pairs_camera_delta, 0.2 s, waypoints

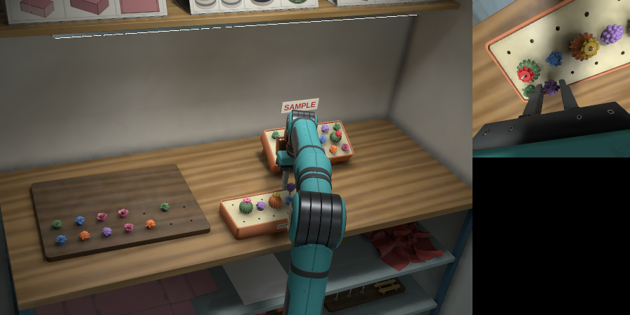R 175 89 1951, -10 84 54, -97 5 -24, 32. Base. Camera 1190, 10 -84 -54

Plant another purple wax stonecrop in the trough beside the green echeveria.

position x=+0 y=+6 z=+4 rotation rx=+0.1 ry=+0.0 rz=-0.1 grip=-2 | base forward=+0 left=+0 turn_left=+0.0
